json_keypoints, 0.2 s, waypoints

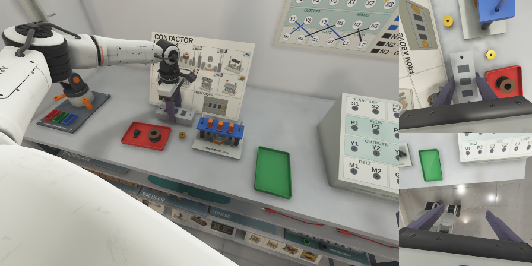R 350 -267 254, 0 0 -100, 0 -100 0, 128. L 554 387 34, 1 0 -100, -98 -22 -1, 57. Base. Head 29 49. Camera 138 39 531, 57 32 -76, 49 -87 0
{"right": {"points": [350.1, -266.5, 374.2, 350.0, -192.6, 254.2, 350.0, -340.6, 254.2]}, "left": {"points": [553.1, 387.3, 154.0, 516.4, 378.7, 33.7, 591.8, 395.8, 34.3]}, "base": [0.0, 0.0, 0.000], "head": [0.513, 0.860]}

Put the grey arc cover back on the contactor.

{"right": {"points": [349.7, -266.9, 374.3, 349.7, -192.8, 254.3, 349.8, -340.8, 254.2]}, "left": {"points": [565.8, 363.2, 190.0, 533.7, 356.1, 69.8, 599.5, 370.6, 70.3]}, "base": [0.4, 0.2, 0.001], "head": [0.512, 0.859]}
